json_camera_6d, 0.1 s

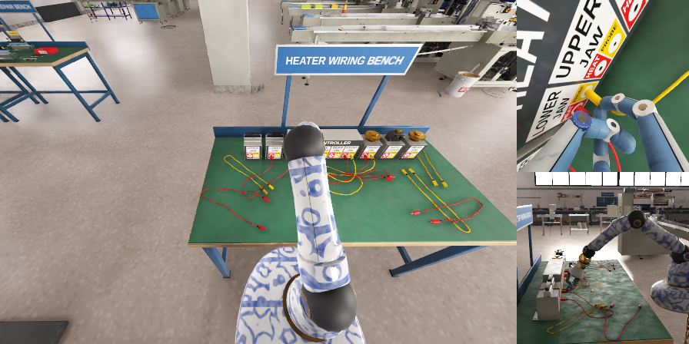R 222 -70 949, 1 20 98, 1 98 -20, 13, tips 0 28 101, 7 0 141, -8 0 141. Base. Head 0 49. Camera 711, 0 -66 -75
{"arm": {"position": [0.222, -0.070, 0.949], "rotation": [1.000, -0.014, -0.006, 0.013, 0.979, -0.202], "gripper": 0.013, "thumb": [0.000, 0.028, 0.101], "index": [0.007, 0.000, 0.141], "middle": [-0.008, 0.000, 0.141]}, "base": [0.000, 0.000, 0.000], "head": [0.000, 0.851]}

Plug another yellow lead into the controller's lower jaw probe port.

{"arm": {"position": [0.222, -0.068, 0.948], "rotation": [1.000, -0.015, -0.005, 0.014, 0.979, -0.204], "gripper": 0.022, "thumb": [0.000, 0.028, 0.100], "index": [0.013, 0.003, 0.141], "middle": [-0.014, 0.003, 0.141]}, "base": [0.000, 0.000, 0.000], "head": [0.001, 0.851]}
